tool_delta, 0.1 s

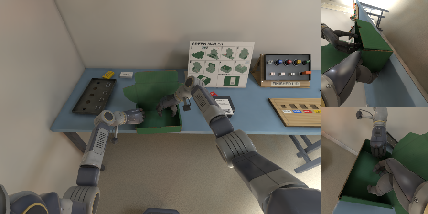R 35 626 490, 1 100 2, -99 1 12, 47, tips 15 17 124, 21 78 125, 4 79 125, -13 76 121, -27 77 109. L -132 676 499, -3 76 65, -100 1 -5, 5, tips 16 -41 123, 21 -61 124, 4 -60 125, -12 -60 121, -27 -65 109. Base. Camera 1503, 0 76 65, 100 0 0

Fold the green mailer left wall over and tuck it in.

R495479475500486492491t500504500i500494500m500495500r500497500l500498500 L510500507500500500495t500489495i500503499m500504498r500502499l500500500 B500500500
